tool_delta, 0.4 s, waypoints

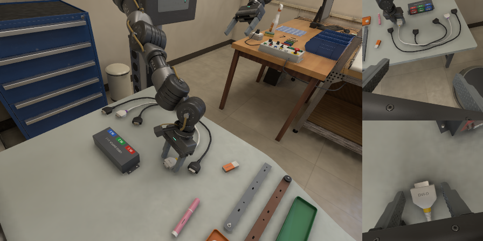R 9 538 396, -25 95 -18, -60 0 80, 62. L 259 225 856, -52 68 -52, -46 28 84, 110. Camera 557, 6 66 75, 100 -9 0

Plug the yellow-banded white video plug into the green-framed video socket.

R500500504501500500500 L500500500
